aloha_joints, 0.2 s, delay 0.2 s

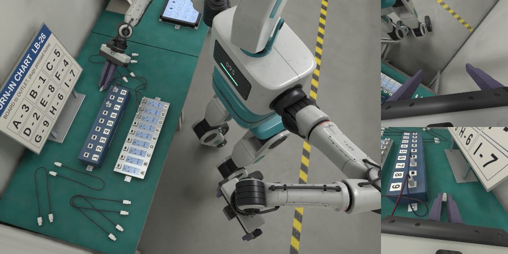R joints 91 86 -125 102 -56 9 -47, 506 -394 18, 68 35 -64, 46 -89 0, 15. L joints -11 117 24 112 119 -90 31, 363 376 259, 0 0 -100, 0 100 0, 128. Torso joints 341. Base. Camera 561 436 1183, -23 -36 -91, -87 50 2
[-0.188, 2.043, 0.421, 1.958, 2.076, -1.575, 0.533, 1.00, 1.584, 1.493, -2.189, 1.788, -0.975, 0.157, -0.826, 0.12, 0.341, 0.000, 0.000, 0.000]

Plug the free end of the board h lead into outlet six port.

[-0.186, 2.041, 0.420, 1.959, 2.075, -1.576, 0.534, 1.00, 1.615, 1.513, -2.181, 1.808, -1.018, 0.191, -0.781, 0.00, 0.341, 0.000, 0.000, 0.000]
